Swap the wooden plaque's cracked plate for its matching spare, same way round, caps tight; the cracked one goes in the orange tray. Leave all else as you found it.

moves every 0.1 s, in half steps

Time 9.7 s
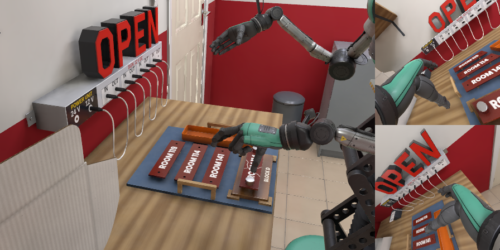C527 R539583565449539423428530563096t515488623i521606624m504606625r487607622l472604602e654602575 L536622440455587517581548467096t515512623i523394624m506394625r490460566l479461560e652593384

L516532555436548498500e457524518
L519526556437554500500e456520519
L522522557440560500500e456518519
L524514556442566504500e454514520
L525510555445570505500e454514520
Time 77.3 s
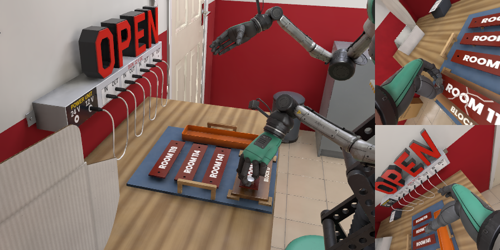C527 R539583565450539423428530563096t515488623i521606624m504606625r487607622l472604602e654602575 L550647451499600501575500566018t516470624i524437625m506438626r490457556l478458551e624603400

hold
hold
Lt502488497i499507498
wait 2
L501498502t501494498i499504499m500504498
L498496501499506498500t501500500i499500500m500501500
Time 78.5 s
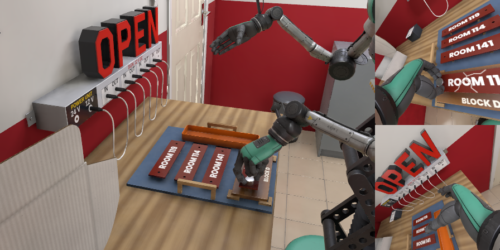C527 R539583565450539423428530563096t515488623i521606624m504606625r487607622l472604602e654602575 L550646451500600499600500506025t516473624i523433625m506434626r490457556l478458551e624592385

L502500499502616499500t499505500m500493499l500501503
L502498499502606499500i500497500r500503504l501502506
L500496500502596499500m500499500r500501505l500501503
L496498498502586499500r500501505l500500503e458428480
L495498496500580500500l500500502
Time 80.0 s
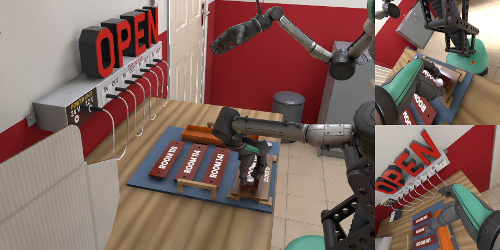C527 R539583565450539423428530563096t515488623i521606624m504606625r487607622l472604602e654602575 L551646451500600501418501443029t515475624i524431625m506431625r490460566l479461559e595579393

L500500500498610501500t500496500i500501500m500502500r500500499
L500500500496590500500t500492498i500503499m500503499r500500497l500500498
L502500499496562500500t501487497i499504499m500504498
Lr500500497l501500497
Lt500489497i500505499m500504499r500500497
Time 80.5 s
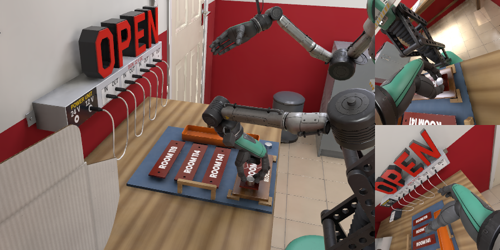C527 R539583565450539423428531563096t515488623i521606624m504606625r487607622l472604602e654602575 L550646451500600500400500496019t517470624i523435625m506436624r491460563l479461557e587579405

Lt500489497i500505499l501499498
Lt500488497m500503499r499500497l500500498
L503500501498486501500l500500498
L502502499500460500500r500500497l500500498
L503502498500428500500r500499497l500499498e523500456
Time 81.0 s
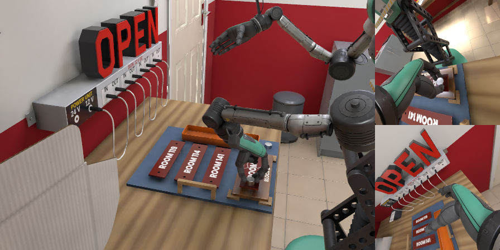C527 R539583565450539423428531563096t515488623i521606624m504606625r487607622l472604602e654602575 L550646451500600501402501479018t515470624i524436625m507437623r490460559l479460553e588579403

L503502498500402500500i499505499l500499498
L503502498498386501500
L502502499500380500500r500499499l500499499
L502502499500380500500t503488497
L502502499501380502500r500499499l500499499e566464419
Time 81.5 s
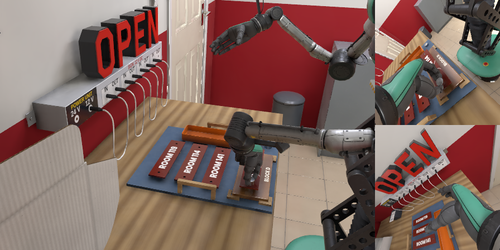C527 R539583565450539423428530563096t515488623i521606624m504606625r487607622l472604602e654602575 L550646451501600499464500407018t514470624i524436625m507437623r490459557l478459551e601577386

L502502499501384502500
L502502499501394502500
L502502499501404502500t504489497r499498499
L500502500501412502500
L501502502503418501500e533498481
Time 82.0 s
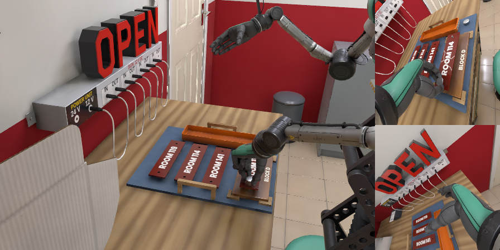C527 R540583565450539423428530563096t515488623i521606624m504606625r487607622l472604602e654602575 L551647450501600499547498412018t516469624i524436625m507437623r490457556l478458551e612567373

L503502505503420501500e547534493
L504502507503412501500e570580512
L502500503501398502500e580608537
L501502502501386502500
L501500502499382503500
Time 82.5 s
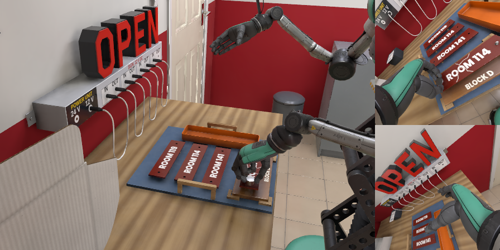C527 R540583565450539423428530563096t515488623i521606624m504606625r487607622l472604602e654602575 L551647451501600500597499477018t515469624i523436625m507437623r490457556l478458551e627586378

L499500503498380501500
L499502503498380501500
L499500503498392501500e499574617
L499500503498412501500t504490497m499503500
L498500501498444501500t502495499i500502499m500501500
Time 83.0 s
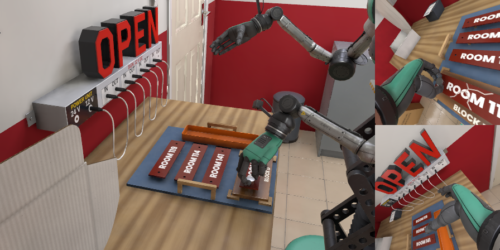C527 R539583565450539423428530563096t515488623i521606624m504606625r487607622l472604602e654603575 L551646451501600501579499561018t515469624i524436625m506436624r490457556l478458551e632607405

L498500501t500501500i500501500m501500500
L498500501499514503500i500499500m501499499
L497500499499546503500t500502500i500498500m500498500
L499500498501576502500t500502500i500498500m500498500
L499498498500600500500t500504500i500496500m500496500e499432387
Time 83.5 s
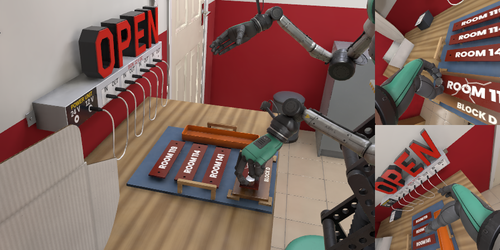C527 R539583565450539423428530563096t515488623i521606624m504606625r487607622l472604602e654602575 L551647451501600500595499532024t515472624i524433625m507434624r490457556l478458551e632605399

L499496498500614500500t500506500i500496500m500495500r500502504l500502504
L499496498501618502500m500497501l500501503
L500496500503616501500i500498500m500498501r500502507l501502506
L501496502503612501500r500500504l501500503
L497494499503602501500r500500504l500500503e431396457
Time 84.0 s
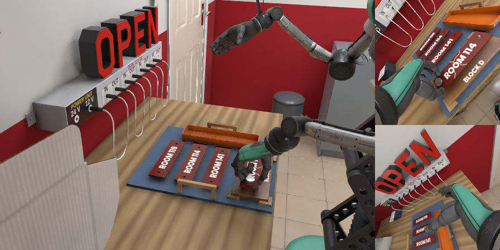C527 R539583565449539423428530563096t515488623i521606624m504606625r487607622l472604602e654602575 L551647451501600498577499437033t515478624i524429625m507429625r490459563l478460557e624580375

L495496496503590501500l500500502
L494496494502582499500r500500502
L497500499502584499500l501500501
L498498501502592499500r500501501l501500501
L501498502502600499500r500501501
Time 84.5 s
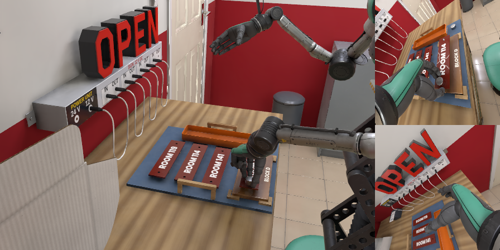C527 R539583565450539423428530563096t515488623i521606624m504606625r487607622l472604602e654602575 L551646450500600499511499401034t515478624i524429625m507429625r490459565l479460559e612573375

L502498503502608499500
L502500503500616500500r500500501
L502500503500618500500
L502500503499620498500t500497501i500503501m499503501
L501500502497620499500t500492501i500508501m499504501
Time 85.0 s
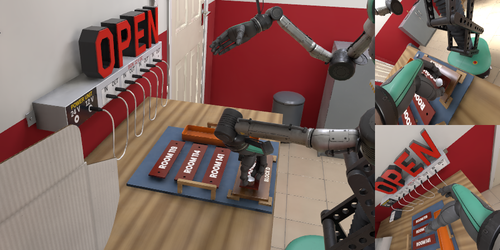C527 R539583565449539423428530563096t515488623i521606624m504606625r487607622l472604602e654602575 L551647451500600501421501438031t515476624i524430626m506430625r490460566l479460559e598581392

L500500500497614499500t500496500i500505500m500504500
L500500500497596499500t500494500i500506500m500505500
L500500500497572499500t500497499i500502499m500501499
L500500500497538502500t500493498i499504499m500502499r500500499l500500499
L500500500497514502500t500488496i499505498m500503498r500500497l500500497
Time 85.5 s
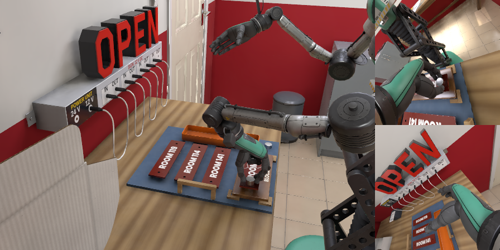C527 R539583565450539423428531563096t515488623i521606624m504606625r487607622l472604602e654602575 L551647451500600500400500496021t516471624i524437625m506435624r490460566l479460559e589581405

Lt501486496i499507498m500505498
Lr500500497
L503498501500492500500i499508498r500500497l501499498
L503498501500466500500l501499498
L502500499500438500500r500500497l501499498
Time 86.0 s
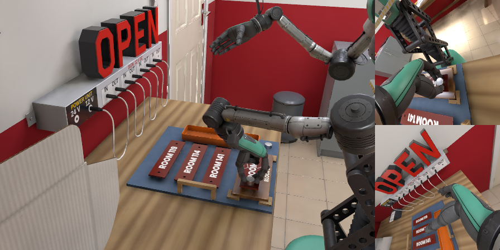C527 R539583565450539423428531563096t515488623i521606624m504606625r487607622l472604602e654602575 L551647451500600500402500482018t515471624i524438625m506438623r490460561l479460555e589581404

L502500499500410500500m500502500l500500498
L502500499501390502500r500499497l500500498e550498427
L502500499501380502500
L502500499501380502500i499506498r500499498l500499498
L501500497503380501500
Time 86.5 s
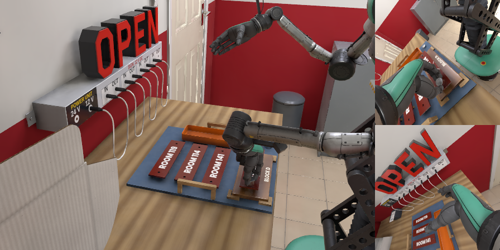C527 R539583565450539423428530562096t515488623i521606624m504606625r487607622l472604602e654602575 L551647451500600499458499409018t514470624i524438625m506437624r490459557l478459552e602581388

L499498498503382501500
L499498498501390502500t504487497m500503499r500499499
L499500498501400502500
L502500499501406502500e540472465
L503500501503408501500e550508482
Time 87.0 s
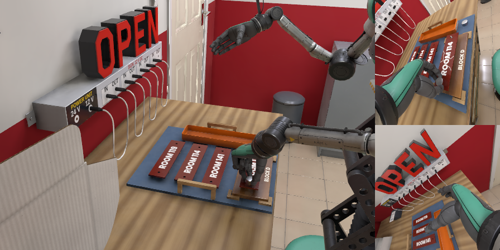C527 R539583565450539423428530563096t515488623i521606624m504606625r487607622l472604602e654602575 L551647451501600499546499411018t515469624i524437625m506437624r490458556l478458551e615573374

L502500503503408501500t503489497i498508498r499499499e568554504
L502500503501402502500e579586528
L501500502498394501500
L500500500498386501500t505488496
L500500500498382501500
